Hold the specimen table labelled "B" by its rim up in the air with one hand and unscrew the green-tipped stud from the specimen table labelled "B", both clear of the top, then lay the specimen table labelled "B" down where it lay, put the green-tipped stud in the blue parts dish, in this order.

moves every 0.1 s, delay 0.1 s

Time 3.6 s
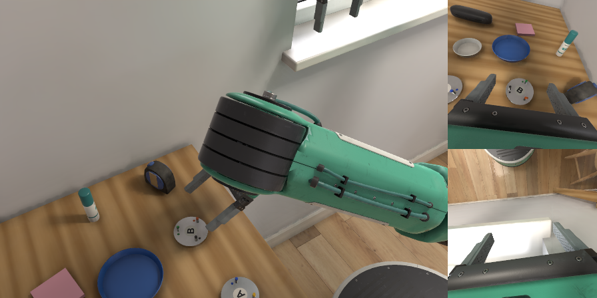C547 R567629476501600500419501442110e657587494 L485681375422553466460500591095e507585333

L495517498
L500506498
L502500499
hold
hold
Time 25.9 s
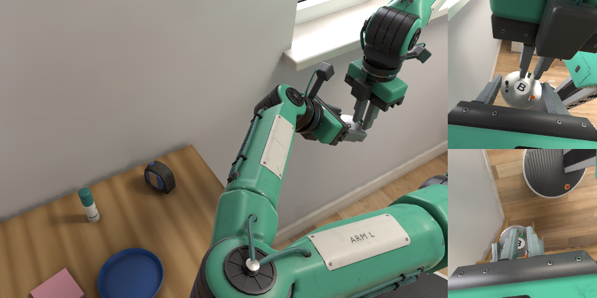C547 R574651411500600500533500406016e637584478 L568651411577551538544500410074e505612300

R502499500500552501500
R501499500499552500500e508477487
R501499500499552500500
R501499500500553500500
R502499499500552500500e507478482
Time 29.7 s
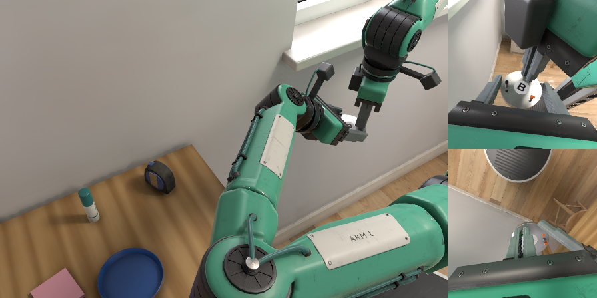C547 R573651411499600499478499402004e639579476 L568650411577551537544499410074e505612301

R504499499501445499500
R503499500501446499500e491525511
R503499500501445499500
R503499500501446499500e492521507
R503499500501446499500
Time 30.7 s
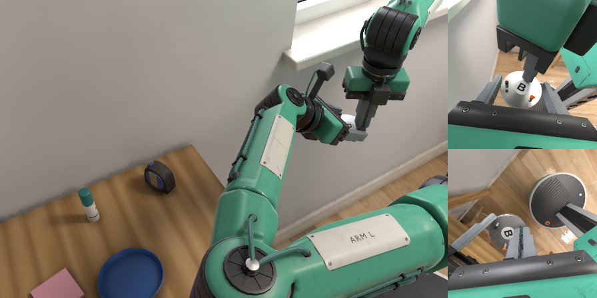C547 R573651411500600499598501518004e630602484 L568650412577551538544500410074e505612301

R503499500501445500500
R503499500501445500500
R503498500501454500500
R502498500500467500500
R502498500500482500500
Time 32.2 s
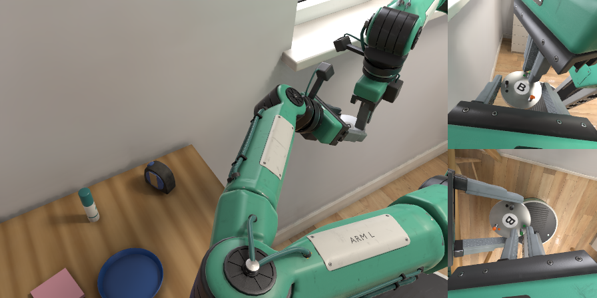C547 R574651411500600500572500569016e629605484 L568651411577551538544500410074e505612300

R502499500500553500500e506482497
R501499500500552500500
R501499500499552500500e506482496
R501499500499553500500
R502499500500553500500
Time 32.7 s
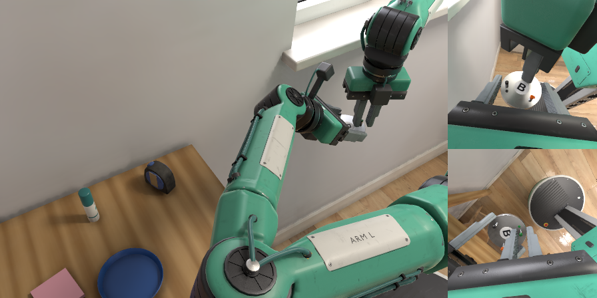C547 R574651411500600500598500482016e633596483 L568651411577551538544500410074e505612300

R502500500500552500500e506480493
R501499499500553500500
R501499500500553500500
R501499500500552500500e507480492
R502499500499551500500
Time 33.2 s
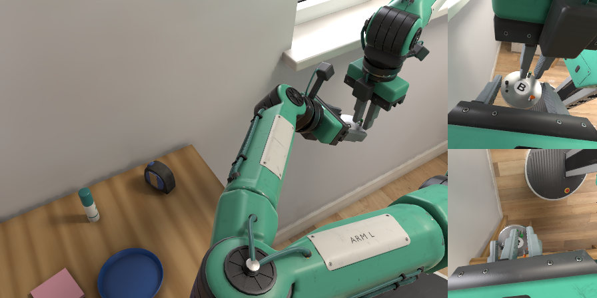C547 R574651411500600500542500409016e636585479 L568651411577551538544500410074e505612300

R502499500500552500500e507478488
R502499500500552500500
R501499499500552501500e507477485
R501499499500552501500
R501499500500552500500e507477482
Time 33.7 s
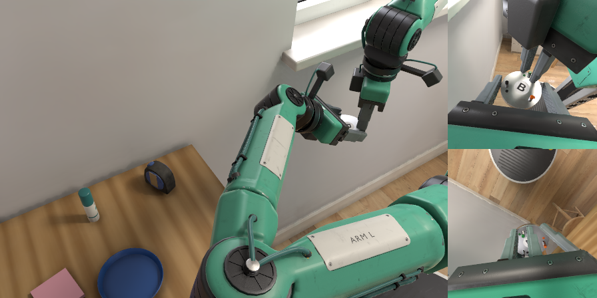C547 R574651411500600500451500413016e640573471 L568651411577551538544500410074e505612301

R501499500499552500500
R502499500499553500500e508477478
R502499500500552500500
R502499500500552501500
R501500500500549501500e506481475
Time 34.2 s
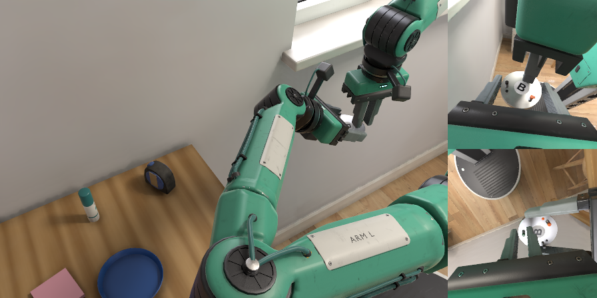C547 R573651411500600500400500499016e645561460 L568651411577551538544500410074e505612301

R502500500500543500500
R501499500500529500500
R501499500500513500500
R502499500
R502499500500500500500
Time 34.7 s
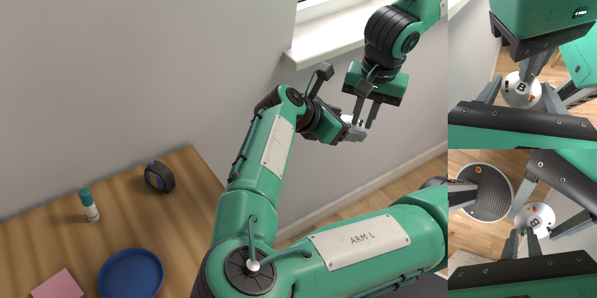C547 R573651412501600500409500542016e647556453 L568651411577551538544500410074e505612301

R502499499500500501483
hold
hold
R501499500
hold
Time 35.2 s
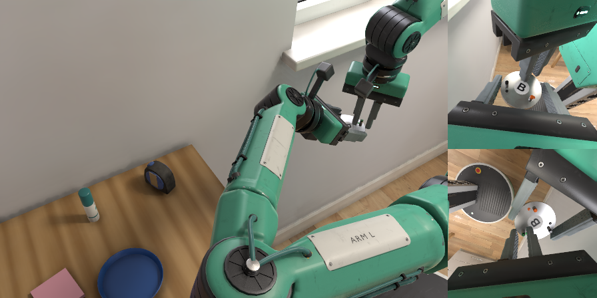C547 R573651411500600500409500542007e647556453 L568651411577551538544500410074e505612301

hold
hold
R502499500500490500500
R502499500500475500500e495510513
R502499500500461500500
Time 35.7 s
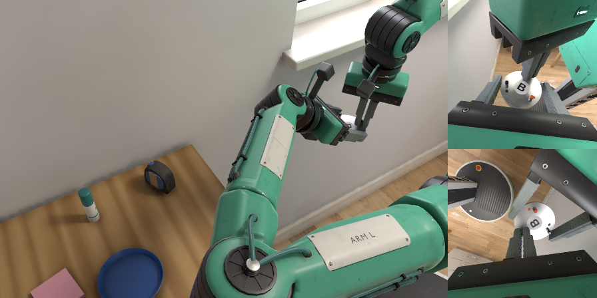C547 R573651412500600500404500526004e646558456 L568651411577551538544500410074e505612301

R502499499500452500500e491521525
R503499499500447499500
R503499499500445499500e490525525
R503499499500446500500
R503499499500445500500
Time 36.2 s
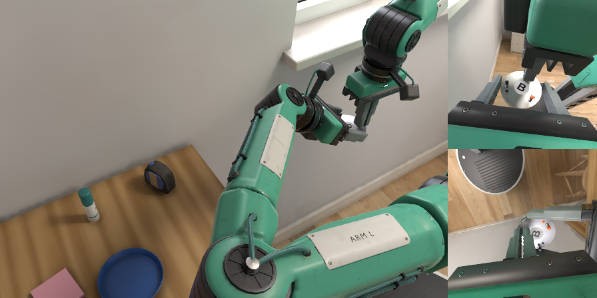C547 R573651411499600500421499438004e642569468 L568651411577551537544499410074e505612301

R503499499500446499500e490526519
R503499500501446499500
R503499499501446499500e490525515
R503499499500445499500
R503499500500445499500e491525512
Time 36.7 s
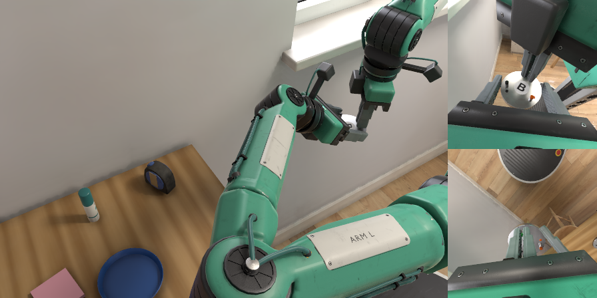C547 R573651411499600500507500400004e637582477 L568650411577551538544499410074e505612301

R503499500500445499500
R504499500501445500500e492522509
R503499500501445500500e491521507
R503499500501445499500
R503499500501446499500
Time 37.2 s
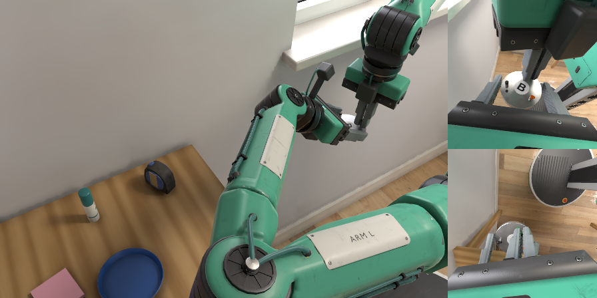C547 R573651411499600499587500451004e633594482 L568650412577551538544500410074e505612301

R503499500501445500500e493520504
R503499500501445500500
R503499499501445499500
R503499500501445499500e493518502
R503499500500445500500
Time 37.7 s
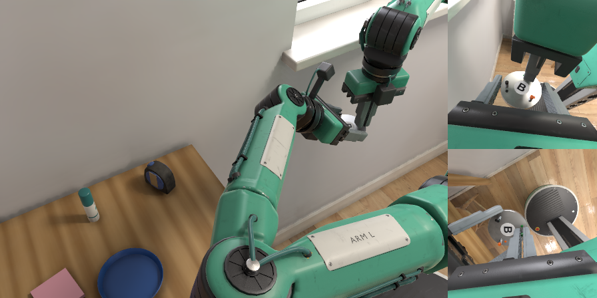C547 R573651411500600500589500545004e630604484 L568651411577551538544500410074e505612301

R503499500500445500500
R503498500501454500500e494514500
R502498500501468500500
R502498499500482500500
R503498499500493500500
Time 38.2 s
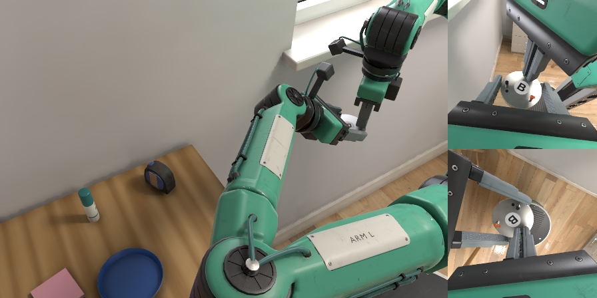C547 R573651411500600500539500592004e627611485 L568650411577551538544500410074e505612300

hold
hold
R502499500500500500500
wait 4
R502499499500500500512
hold
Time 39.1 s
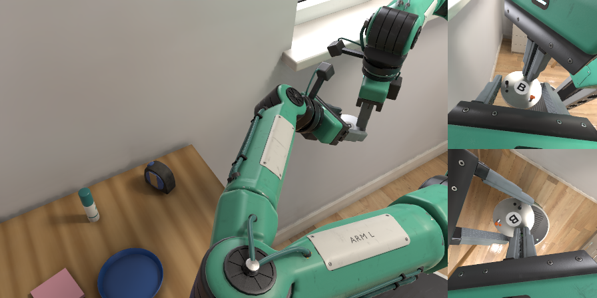C547 R573651411500600500537500593006e628611485 L568650411577551538544500410074e505612300

hold
hold
R502499500500508500500
R502499500500524500500
R502498500500538499500
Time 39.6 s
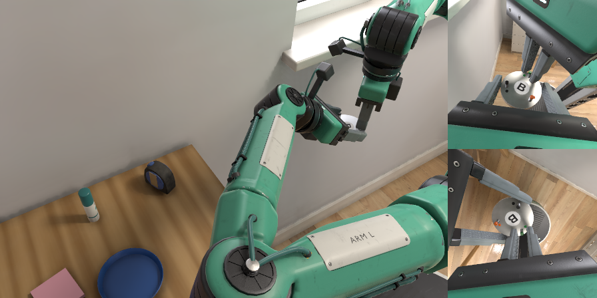C547 R574651411500600500551500586016e628610485 L568651411577551538544500410074e505612300

R502498500500547499500e504485498
R501499500500550500500
R501499500500553500500
R502499500500553500500e505483497
R502499500500552500500
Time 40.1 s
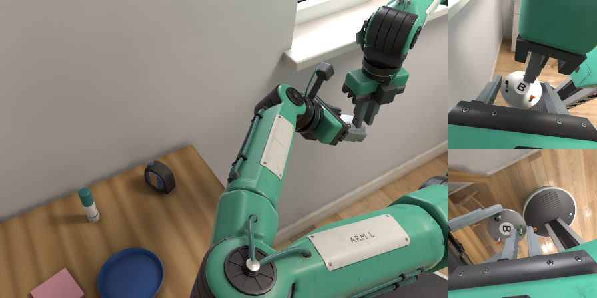C547 R574650411500600500600500504016e631602484 L568651411577551538544500410074e505612300

R502500499500552500500
R501499499500553500500e506481495
R501499500500552500500
R501499500500552500500e507479494
R502499500500552500500
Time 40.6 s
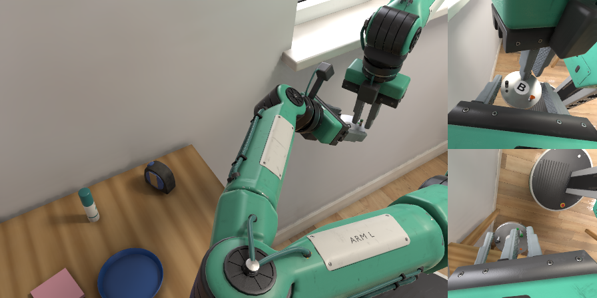C547 R573651411500600500569500428016e634592481 L568651411577551538544500410074e505612300

R502499500500553500500
R501499500500552501500e507480491
R501499500500552501500
R502499500499552500500e508477488
R502499499499553500500
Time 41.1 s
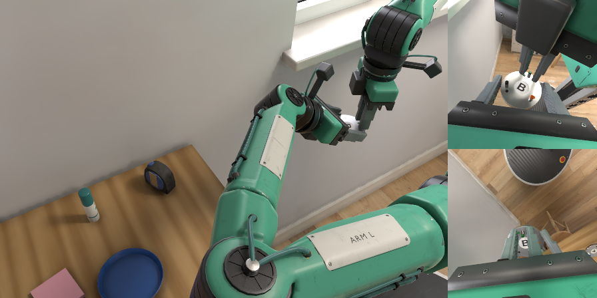C547 R574651411500600500482500402016e638580476 L568651411577551538544500410074e505612300

R501499500500553500500
R501499500500553500500e507478484
R501499500500552500500
R502499499500552501500e508477480
R502500500500552501500
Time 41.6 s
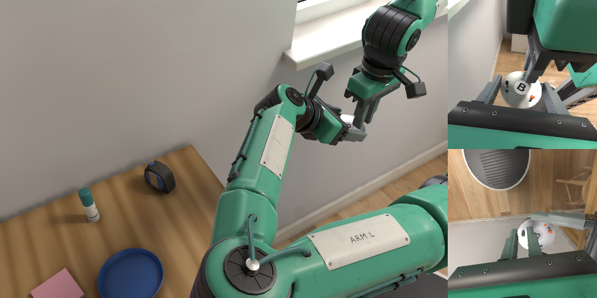C547 R573651411500600500409500458016e642568467 L568651411577551538544500410074e505612301

R502499500499552500500e508478477
R501499500499549500500
R501499500500544500500
R502499500500533500500
R502499500500517501500
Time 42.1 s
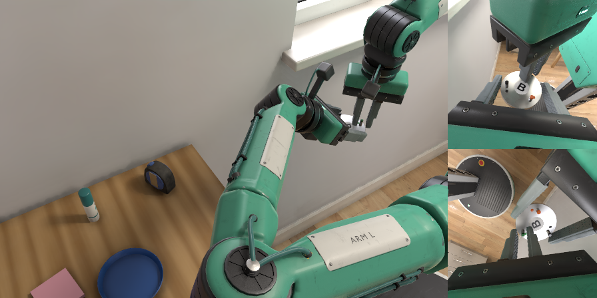C547 R573651411500600500409500541016e646558456 L568651411577551538544500410074e505612301

hold
hold
hold
R501499499500500500483
hold
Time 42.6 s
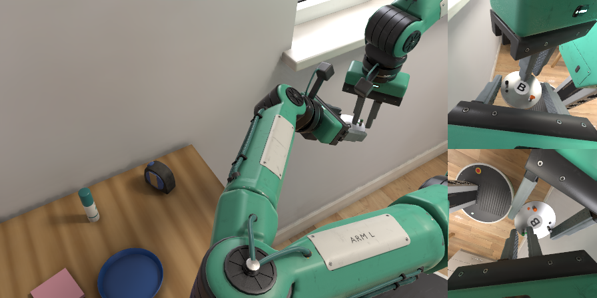C547 R574651412500600500409500542010e646558456 L568651411577551538544500410074e505612301

hold
hold
R502499500500492500500
R502499500500478500500e495508510
R501499500500464500500
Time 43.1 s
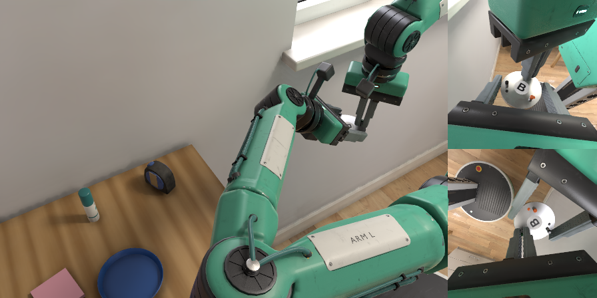C547 R573651412500600500404500529004e646559458 L568650411577551538544500410074e505612301

R502499499500453500500
R502499499500448500500e490525525
R502499499500446500500
R502499499500445500500e490525521
R503499499500445500500
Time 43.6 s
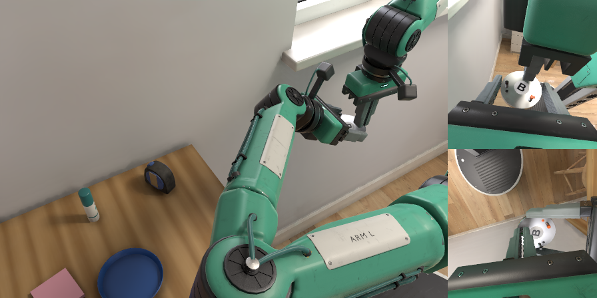C547 R573651412499600500419499442004e641571470 L568651411577551537544499410074e505612301

R503499499501445499500
R503499499501446499500e490526515
R503499499500445499500
R503499499500445499500e492524513
R503499500501446499500
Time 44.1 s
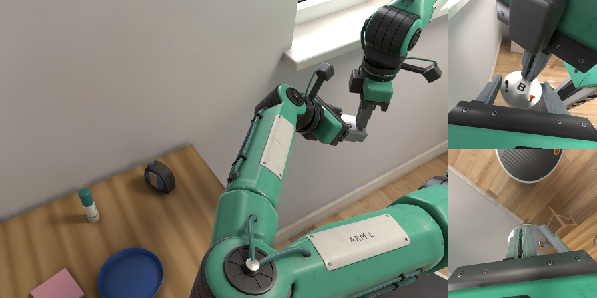C547 R573651411499600500513500401004e637584478 L568650412577551538544499410074e505612301

R503499500501446500500e491522509
R503499500500445500500
R504499500501445499500e492522507
R504499500501446499500e492520505
R503499500501446499500e492520504
